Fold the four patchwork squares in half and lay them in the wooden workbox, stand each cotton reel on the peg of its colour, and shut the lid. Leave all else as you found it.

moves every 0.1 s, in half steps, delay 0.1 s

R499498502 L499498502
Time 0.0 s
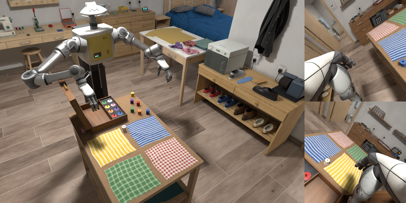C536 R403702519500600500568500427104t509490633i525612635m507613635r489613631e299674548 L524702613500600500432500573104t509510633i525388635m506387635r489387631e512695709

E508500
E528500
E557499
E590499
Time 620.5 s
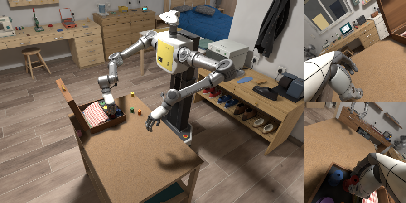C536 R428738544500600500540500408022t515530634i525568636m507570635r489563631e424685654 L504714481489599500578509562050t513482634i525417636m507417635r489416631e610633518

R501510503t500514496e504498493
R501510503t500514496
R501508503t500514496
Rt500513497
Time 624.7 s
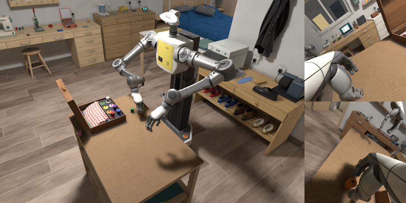C536 R478751566500600500541500409046t513519634i525582636m507582636r489583631e429705668 L504714481489599500578509562050t513482634i525417636m507417635r489416631e610633517

R501510503
hold
hold
hold
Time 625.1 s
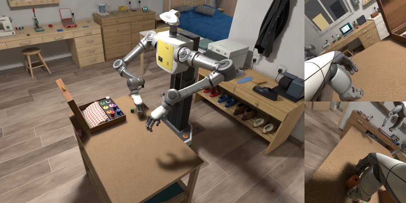C536 R478754566500600500541500409046t513519634i525582636m507582636r489583631e430707669 L504714481489599500578509562050t513482634i525417636m507417635r489416631e610633518

Rt501504500i500496500m499496500r500498500
Rt501507500i500494500m499494500r500496500
Ri500494500m500494500r500496500
Rt501505500i500493500m500494500r500496500
Rt501505500i500493500m500494500r500496500
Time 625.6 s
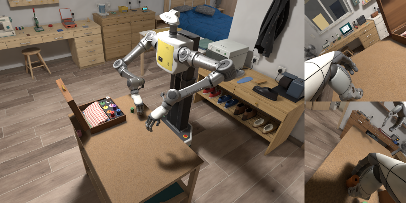C536 R478754566500600500541500409034t514526634i525576636m506576636r489579631e430707669 L504714481489599500578509562050t513482634i525417636m507417635r489416631e610633518

Ri500493500m500494500r500496500
Rt501505500i500493500m500494500r500496500
Rt500500499m500494500r500496500
Rt501506499i500497499m500499499r500494500
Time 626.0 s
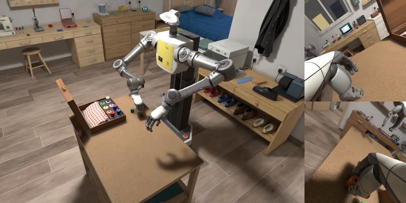C536 R478754566500600500541500409024t515528635i525568636m506570636r489574631e430707669 L504714481489599500578509562050t513482634i525417636m507417635r489416631e610633518

Rt501512497i499495498m500499498r500492500
Rt502518495i499494497m500498498r500492500
Rt501515496i499492497m500496498
Rt501510498i499492498r500497500
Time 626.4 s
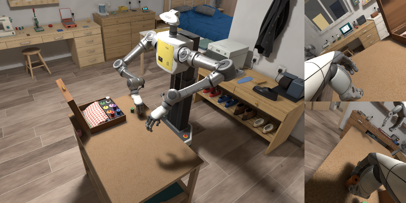C536 R478754566500600500541500409023t515530634i525568636m506570635r489566631e430707669 L504714481489599500578509562050t513482634i525417636m507417635r489416631e610633517

Rt500509498i499492498
Rt501509498m500495499
Rt501510498i499493498m500496499
hold
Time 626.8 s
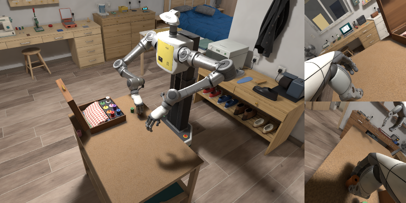C536 R478754566500600500541500409023t515530634i525568636m507570635r489563631e430707669 L504714481489599500578509562050t513482634i525417636m507417635r489416631e610633517

R501494503
R501484503
R499470502
R501456503498500499500
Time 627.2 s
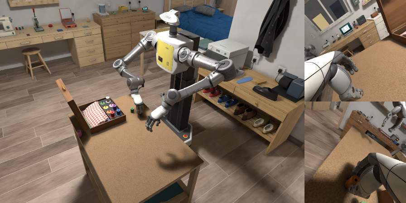C536 R478752566500600500541500409023t515530634i525568636m507570636r489563631e430707668 L504714481489599500578509562050t513482634i525417636m507417635r489416631e610633518

R497444501
R487434501
R474430499
R460436495
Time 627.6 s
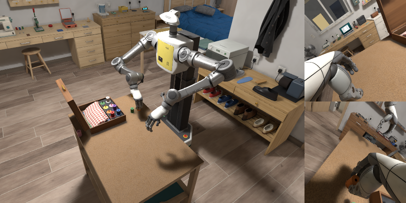C536 R477742566500600499541499409023t515530634i525568636m507570636r489563631e427701667 L504714481489599500578509562050t513482634i525417636m507417635r489416631e610633518

R448444494
R437456494
R432464493
R428470493t501511497
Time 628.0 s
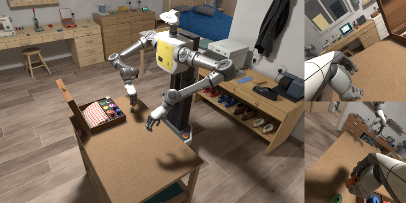C536 R465730564500600499541499409023t515530634i525568636m507570636r489563631e421692668 L504714481489599500578509562050t513482634i525417636m507417635r489416631e610633517

R428476493t501513497i499492498
R425480493t501514496i499491497m500495498
R425484493t501515496
R423488492t501515496i498491497
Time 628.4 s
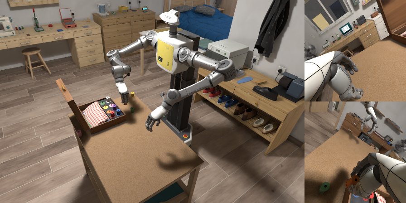C536 R449726562500600499541499409022t515530634i526568636m507570635r489563631e417685670 L504714481489599500578509562050t513482634i525417636m507417635r489416631e610633518

R425494490t501515496
R425498490t501514496
R426500489t501514496
R426504489t501515496
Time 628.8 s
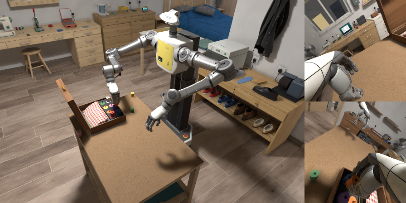C536 R435725560501600500541499409022t515530634i525568636m507570635r489563631e415680670 L504714481489599500578509562050t513482634i525417636m507417635r489416631e610633518

R435512490t501515496
R450524495t501515496
R467530499t501514496
R483530503t501514496
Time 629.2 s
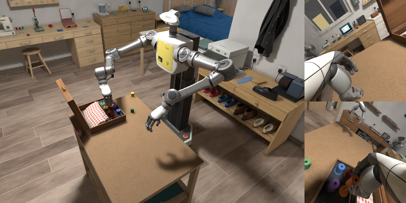C536 R422728558501600500541499409022t515530634i525568636m507570635r489563631e416679668 L504714481489599500578509562050t513482634i525417636m507417635r489416631e610633518

R493522503t501515496
Rt501515496
R501502503t501515496
Rt501514496
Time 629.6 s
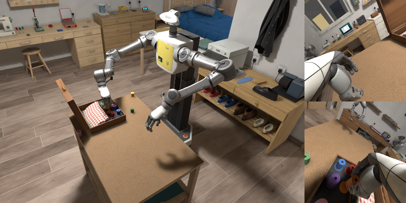C536 R419733558500600499541499409022t515530634i525568636m507570635r489563631e417682667 L504714481489599500578509562050t513482634i525417636m507417635r489416631e610633518

Rt501514496
R502498504t501515496
R502502504500502500500t501515496
R502508504502502501500t501515496
R502510504t501514496
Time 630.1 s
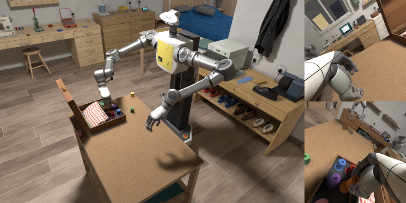C536 R419733558500600499540499409022t515530634i525568636m507570635r489563631e417682667 L504714481489599500578509562050t513482634i525417636m507417635r489416631e610633518

R502510504t501514496
R502510504t501514496
R501510503t501515496
R501510503t501515496
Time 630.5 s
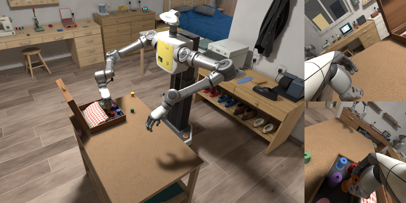C536 R419736558500600500540500408022t515530634i525568636m507570635r489563631e417683667 L504714481489599500578509562050t513482634i525417636m507417635r489416631e610633518

R501510503t501514496
R501510503t501514496
R501510503t501514496
R502510504t501514496
